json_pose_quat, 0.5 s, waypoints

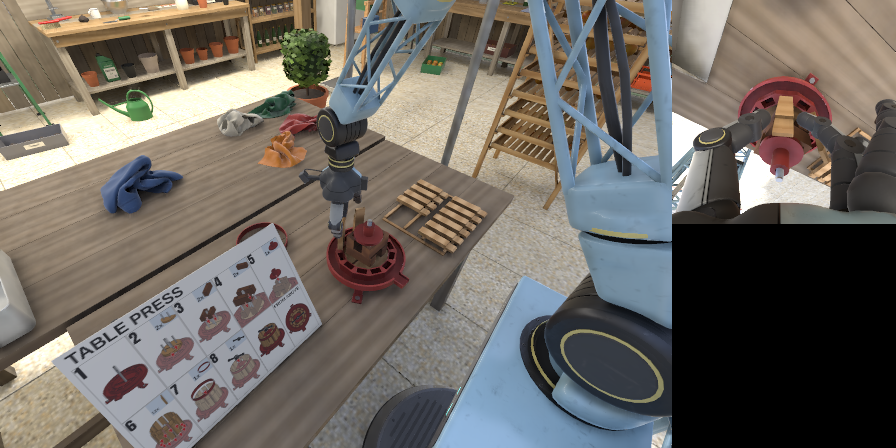R 594 -99 165, -4 3 -100, 47 -88 -5, 35, tips 0 -30 176, 30 119 162, 0 28 178, -30 113 167. Camera 219 372 744, 46 -55 -70, -76 -65 2
{"arm": {"position": [0.594, -0.099, 0.165], "rotation": [0.022, -0.970, -0.242, 0.018], "gripper": 0.035, "thumb": [0.000, -0.030, 0.176], "index": [0.030, 0.119, 0.162], "middle": [0.000, 0.028, 0.178], "ring": [-0.030, 0.113, 0.167]}}

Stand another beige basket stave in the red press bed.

{"arm": {"position": [0.585, -0.107, 0.210], "rotation": [0.016, -0.977, -0.213, 0.016], "gripper": 0.036, "thumb": [0.000, -0.031, 0.176], "index": [0.030, 0.125, 0.158], "ring": [-0.030, 0.122, 0.160]}}
